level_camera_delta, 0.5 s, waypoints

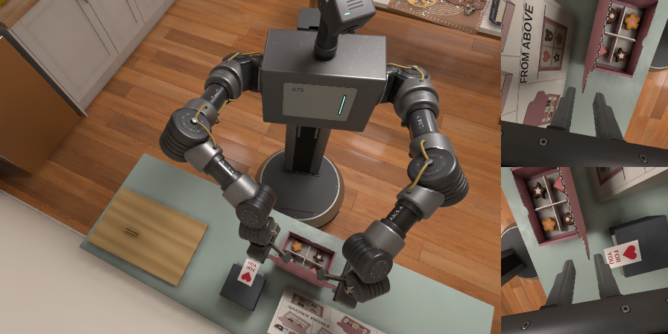R -10 985 194, 12 99 -6, -47 0 -88, 27. L 190 986 90, -12 99 6, 45 0 90, 25. Base. Camera 1181, -6 90 43, 100 7 0

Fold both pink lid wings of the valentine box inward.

R503548493500496500500 L494547503
